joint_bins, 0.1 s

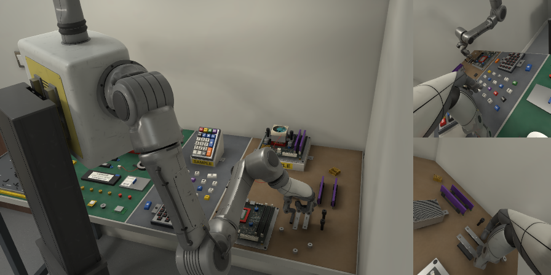R joints -5 26 -23 114 -14 -87 74, 476 -365 45, 2 0 -100, 68 -73 1, 7, tips 17 34 122, 18 67 124, 7 47 80, -11 43 71. L joints 26 71 -63 139 58 -43 -12, 379 192 133, 0 0 -100, -14 99 0, 104, tips 9 10 133, 25 -112 135, 7 -113 135, -11 -113 131. Torso joints 907. Base. Camera -307 -903 880, 54 67 -51, 75 -66 -7

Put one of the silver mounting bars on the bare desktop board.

133 124 131 120 126 123 135 16 128 128 128 128 128 128 128 128 128 128 128 128 128 128 128 128 128 128 128 255 128 128 128 128 128 128 128 128 128 128 128 128 128 128 128 128
